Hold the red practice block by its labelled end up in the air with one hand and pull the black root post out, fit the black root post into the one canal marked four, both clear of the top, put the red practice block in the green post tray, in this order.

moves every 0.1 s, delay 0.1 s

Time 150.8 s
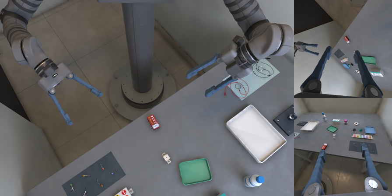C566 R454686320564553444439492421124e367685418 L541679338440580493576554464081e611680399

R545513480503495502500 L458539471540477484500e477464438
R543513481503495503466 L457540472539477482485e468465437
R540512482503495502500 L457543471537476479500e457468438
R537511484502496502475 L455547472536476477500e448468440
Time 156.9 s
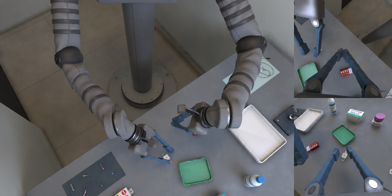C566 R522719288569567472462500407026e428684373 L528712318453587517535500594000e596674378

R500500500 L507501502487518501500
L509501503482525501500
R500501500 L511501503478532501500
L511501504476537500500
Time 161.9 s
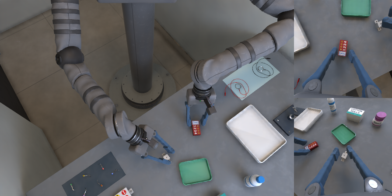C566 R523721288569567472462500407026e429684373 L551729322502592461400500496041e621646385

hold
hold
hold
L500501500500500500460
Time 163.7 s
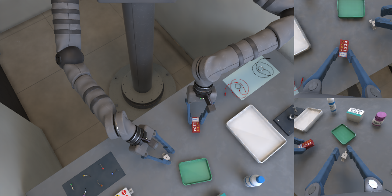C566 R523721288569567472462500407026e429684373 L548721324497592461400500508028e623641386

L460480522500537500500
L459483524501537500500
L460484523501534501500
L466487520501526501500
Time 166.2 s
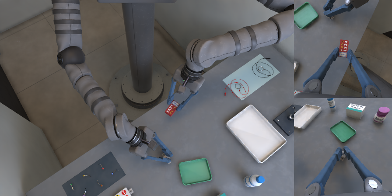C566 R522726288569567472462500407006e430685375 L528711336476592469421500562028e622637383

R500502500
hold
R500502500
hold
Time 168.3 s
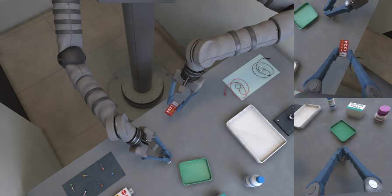C566 R522727288569567472462500407000e430686375 L528711336476592469421500562028e622637383

hold
R500498500
R500497500
R500495500
R500494500
hold
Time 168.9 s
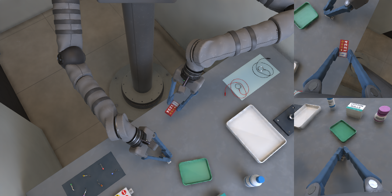C566 R522727288569567472462500407000e430685375 L528711336476592469421500562028e622637383

R500497500500500500508
hold
hold
hold
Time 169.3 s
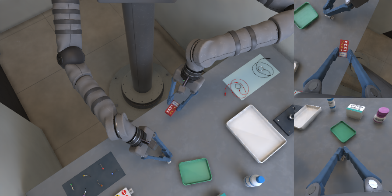C566 R522726288569567472462500407000e429685374 L528711336476592469421500562028e622637383

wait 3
R500499500
R500497500
R500495500
R500491500500499500500
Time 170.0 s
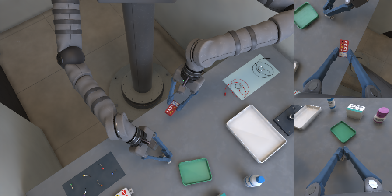C566 R522725288569567472462500407001e429685374 L528711336476592469421500562028e622637383

R500485501500495500500
R500479501500489500500
R500474503500483500500
R500472506500478500500
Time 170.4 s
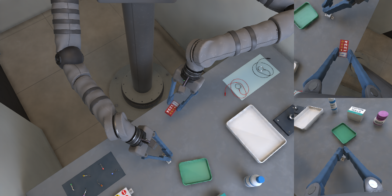C566 R523722288570567474466500406001e429683373 L528711336476592469421500562028e622637383

R500472509501475500500
R500473512501473500500
R500476515501473499500
R500479517500473499500
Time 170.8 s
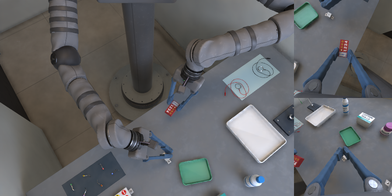C566 R523713290574567492489500401001e429673366 L528711336476592469421500562028e622637383

R499482519500473499500
R499485520500473500500
R499487521501473500500
R499489522501473500500
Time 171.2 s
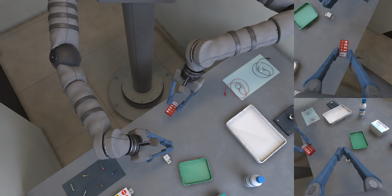C566 R522707296573566516521500402001e436660359 L528711336476592469421500562028e622637383

R498490521501475500500
R498492520500477501500
R498492518500480501500
R498494514499485500500
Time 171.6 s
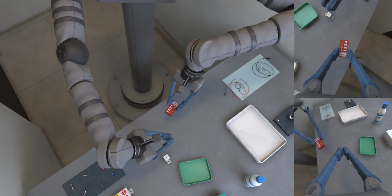C566 R522705303567566535546501411001e449649356 L528711336476592469421500562028e622637383

hold
R498498505
Re506497501
Re505498501
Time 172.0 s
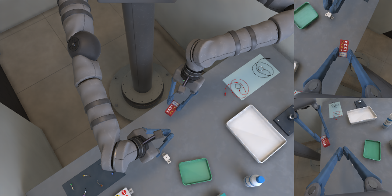C566 R521703305563566540554500416001e454645357 L528711336476592469421500562028e622637383

Re506497501
Re507496501
Re507496501
Re507496501
Re507496501
R500500501
R500499506
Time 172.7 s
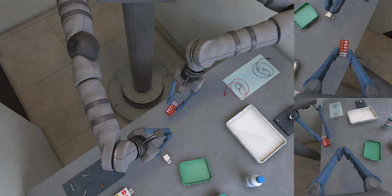C566 R522703305563566541555500416001e453645357 L528711336476592469421500562028e622637383

R500497513500498500500
R500496519501494500500
R500495523501489500500
R499495526501485500500
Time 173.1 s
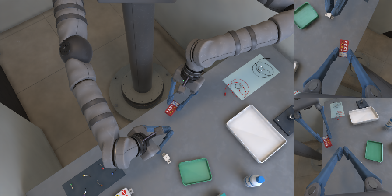C566 R522703308562567542556500417001e446650356 L528711336476592469421500562028e622637383

R499494526501482500500
R499495526501482500500
R499495524501484500500
R499496520500487501500
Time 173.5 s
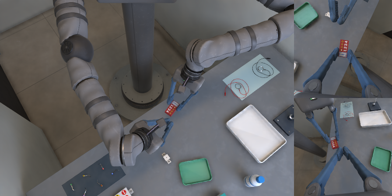C566 R522701316554566552569500427001e449648356 L528711336476592469421500562028e622637383

R499496516500491500500
R499498510
hold
R499500502500499500500
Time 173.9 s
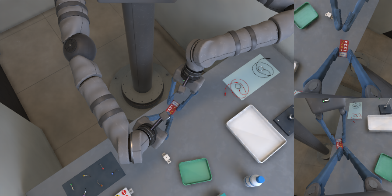C566 R521700321548566558577501436001e450647356 L528711336476592469421500562028e622637383

hold
hold
hold
hold
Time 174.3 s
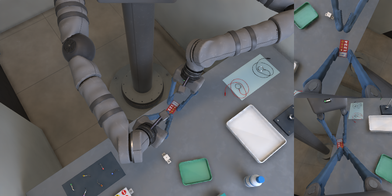C566 R521700322547566558577501437001e450647356 L528711336476592469421500562028e622637383

R503501505
R506501510
R509501516
R511501519
R510504518
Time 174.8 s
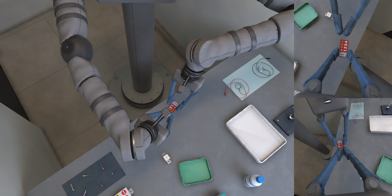C566 R523700325547567558577501437001e446650356 L528711336476592469421500562028e622637383

R508507515
R505508509
R503508505
hold
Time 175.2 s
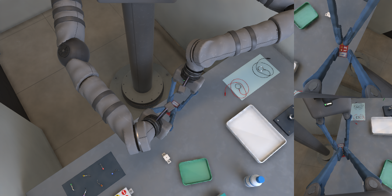C566 R525702329547566558577501437001e444654357 L528711336476592469421500562028e622637383

R501503501
hold
hold
hold
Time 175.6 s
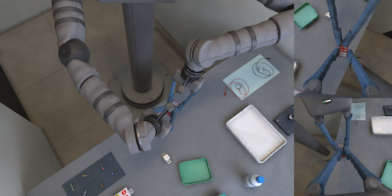C566 R526703329547566558577501437001e444654357 L528711336476592469421500562028e622637383

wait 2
R500501500
R500502500
R500503500
R500504500
R500504500
R500504500
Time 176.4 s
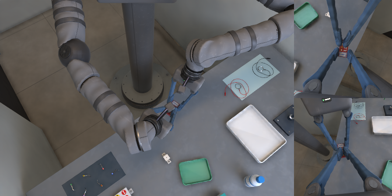C566 R526704329547566558577501437001e444655357 L528711336476592469421500562028e622637383

R499504500
hold
hold
R500502500
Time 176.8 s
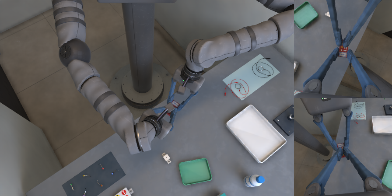C566 R526705329547566558577501437001e444655358 L528711336476592470421500562028e622637383

hold
hold
hold
R500500501
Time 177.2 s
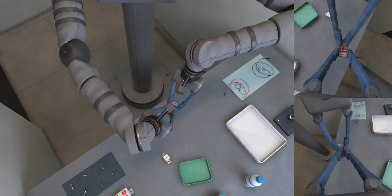C566 R526705329547566558577501436001e444655358 L528711336476592470421500562028e622637383

R500498501
R500497500499500501500
R500496500499500502500
R500497499497500503500
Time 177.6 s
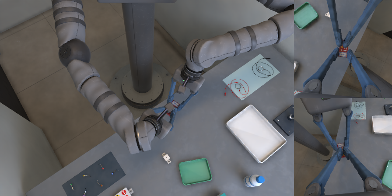C566 R526705330547567558577501437001e444655357 L528711336476592469421500562028e622637383

R500497499495500504500
R500499499493500505500
R500499499493500505500
R499500499494500504500
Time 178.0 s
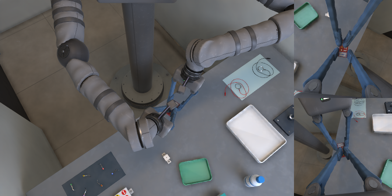C566 R526704329544572554577501436001e442654357 L528711336476592469421500562028e622637383

hold
hold
R500500500
hold
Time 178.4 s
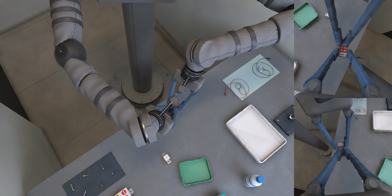C566 R525704329542575551577500436001e441654357 L528711336476592469421500562028e622637383

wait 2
R500500500502500499500
R500500500503500498500
R500500500505500497500
R500500501505500496500
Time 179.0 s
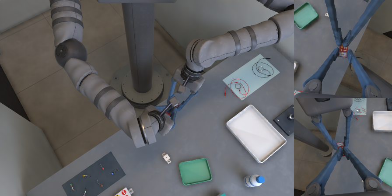C566 R526704329543574553577501436001e441654357 L528711336476592469421500562028e622637383

R500500501505500497500
R500500500503500497500
R500500500502500498500
hold
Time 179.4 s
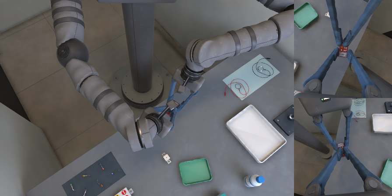C566 R526704329545569556577501436001e443654357 L528711336476592469421500562028e622637383

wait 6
R499501500
R499502500
R500503500
R500503500
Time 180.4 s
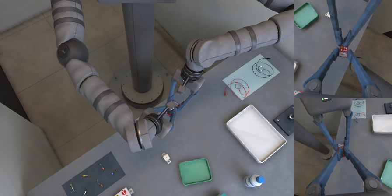C566 R525704329546569556577501437001e443654357 L528711336476592469421500562028e622637383

R500503500
R500503500
hold
hold
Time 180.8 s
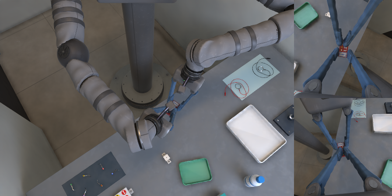C566 R525705329546569556577501437001e443655357 L528711336476592469421500562028e622637383

R500501500
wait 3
R500501500
R500502500500500500490
hold
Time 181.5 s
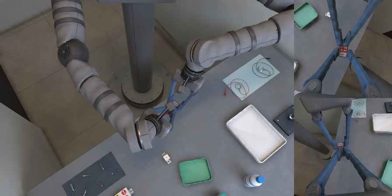C566 R525706329546569556577501436001e443655357 L528711336476592469421500562028e622637383

hold
hold
hold
hold
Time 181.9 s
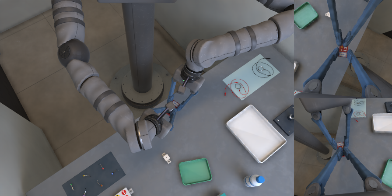C566 R525706329546569556577501436000e443655357 L528711336476592469421500562028e622637383

hold
R500501500
R500503500
R500504500
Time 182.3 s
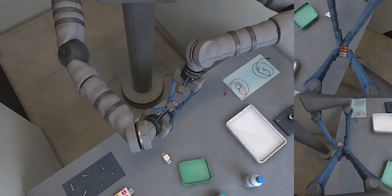C566 R525706329546569556577501436000e443655357 L528711336476592469421500562028e622637383

R500505500
R500505500
hold
R500504500
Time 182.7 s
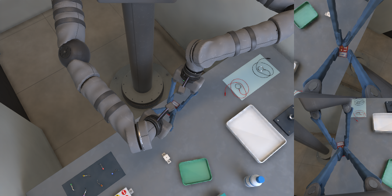C566 R525707329546569556577501436000e444655358 L528712336476592470421500562028e622637383

hold
hold
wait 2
R499500500
R499499500501500500500
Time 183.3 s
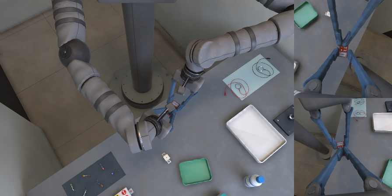C566 R525707329546569556577501437000e444655358 L528712336476592470421500562028e622637383

R499499500502500499500
R500499500504500498500
R500500500504500497500
hold
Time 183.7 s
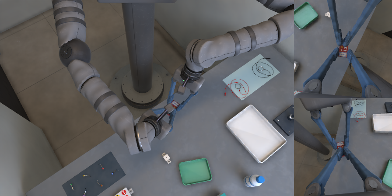C566 R525707329547566558577501437000e445655358 L528711336476592469421500562028e622637383

R500501500502500498500
R500502500
hold
R500503500
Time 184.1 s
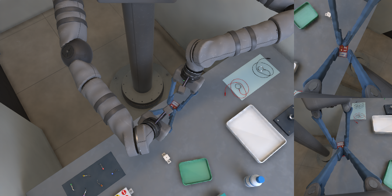C566 R525707329548564559577501437000e446655358 L528711336476592469421500562028e622637383

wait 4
R500500500500500500510
R500500500500500500507
hold
hold
